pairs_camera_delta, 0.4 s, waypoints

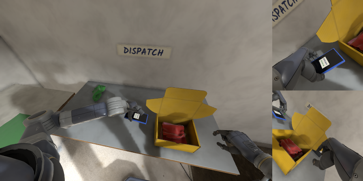R 387 232 465, -10 35 93, -18 -93 32, 14, tips 14 27 124, 15 68 125, 6 43 74, -10 40 66, -21 39 60. L -18 149 611, 9 75 66, -32 65 -69, 62, tips 14 -8 124, 21 -86 125, 4 -86 125, -12 -85 122, -28 -82 109. Base. Head 10 42. Camera 687, 0 -74 -67

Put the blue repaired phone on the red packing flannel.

R: position x=+0 y=+0 z=+0 rotation rx=+0.1 ry=+0.0 rz=+0.1 grip=-1 thumb thumb_x=+0 thumb_y=+0 thumb_z=+0 index index_x=+0 index_y=+0 index_z=+0 middle middle_x=+0 middle_y=+0 middle_z=+0 ring ring_x=+0 ring_y=+0 ring_z=-1 little little_x=+0 little_y=+0 little_z=+0 | L: position x=+65 y=+19 z=-24 rotation rx=+0.0 ry=-1.5 rz=-1.2 grip=-15 thumb thumb_x=+2 thumb_y=-28 thumb_z=-4 index index_x=+0 index_y=+14 index_z=-1 middle middle_x=+0 middle_y=+10 middle_z=-1 ring ring_x=+0 ring_y=+4 ring_z=+0 | base forward=+0 left=+0 turn_left=+0.0
